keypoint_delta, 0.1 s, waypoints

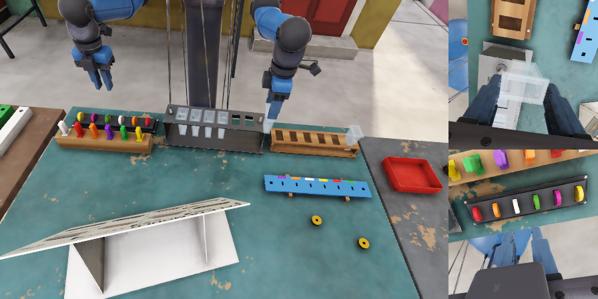R -340 511 641, 0 100 0, -100 0 5, 24. L 183 488 556, 1 100 0, -5 0 -100, 55. Base. Camera 692, 6 78 62, 100 -8 0

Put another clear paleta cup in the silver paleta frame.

R499500500 L453500514499500503495501495 B500500500
